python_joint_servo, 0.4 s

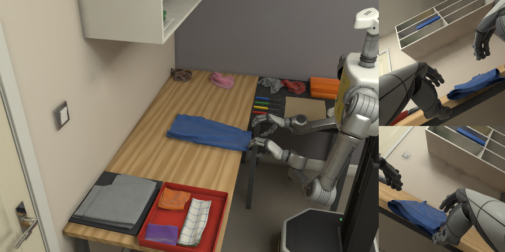R joints -21 22 -20 108 -102 -13 123, 477 -188 46, 74 17 -65, 66 0 75, 64, tips 12 11 134, 25 91 135, 7 91 135, -12 92 132. L joints 14 21 -77 88 -86 -70 119, 478 -23 29, 85 -20 -49, -50 0 -87, 63, tips 12 -11 134, 25 -91 135, 7 -91 135, -12 -92 131. Torso joints 757. Base. Camera 426 1663 1195, 20 -83 -53, -97 -24 0
right.servo_j([-0.374, 0.380, -0.356, 1.889, -1.781, -0.219, 2.146])
right.gripper.move(0.064)
right.move_thumb(0.012, 0.011, 0.134)
right.move_index(0.025, 0.091, 0.135)
right.move_middle(0.007, 0.091, 0.135)
right.move_ring(-0.012, 0.092, 0.132)
left.servo_j([0.252, 0.374, -1.348, 1.542, -1.506, -1.227, 2.073])
left.gripper.move(0.063)
left.move_thumb(0.012, -0.011, 0.134)
left.move_index(0.025, -0.091, 0.135)
left.move_middle(0.007, -0.091, 0.135)
left.move_ring(-0.012, -0.092, 0.131)
torso.move(0.757)
base.move(0.000, 0.000, 0.000)

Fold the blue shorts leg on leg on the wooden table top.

right.servo_j([-0.248, 0.572, -0.560, 1.718, -2.111, -0.615, 2.610])
right.gripper.move(0.063)
right.move_index(0.025, 0.090, 0.135)
right.move_middle(0.007, 0.091, 0.136)
left.servo_j([0.273, 0.333, -1.362, 1.435, -1.578, -1.265, 2.154])
left.gripper.move(0.064)
left.move_ring(-0.012, -0.091, 0.131)
torso.move(0.756)
